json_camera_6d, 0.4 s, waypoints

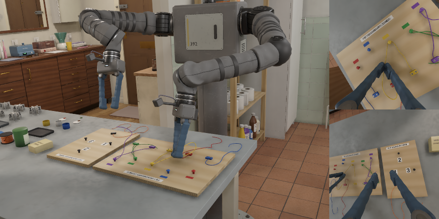R -201 -17 1207, -4 99 -12, -85 3 53, 37. L 40 142 1072, -14 99 4, -24 -7 97, 0. Camera 487, -6 -96 -29
{"right": {"position": [-0.201, -0.017, 1.207], "rotation": [-0.526, -0.117, -0.842, -0.849, 0.030, 0.527], "gripper": 0.037}, "left": {"position": [0.040, 0.142, 1.072], "rotation": [-0.961, -0.129, -0.244, -0.237, -0.070, 0.969], "gripper": 0.000}}

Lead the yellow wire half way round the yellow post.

{"right": {"position": [-0.201, -0.017, 1.207], "rotation": [-0.526, -0.117, -0.842, -0.849, 0.029, 0.527], "gripper": 0.037}, "left": {"position": [-0.002, 0.138, 1.128], "rotation": [-0.448, 0.096, -0.889, -0.892, -0.122, 0.436], "gripper": 0.000}}
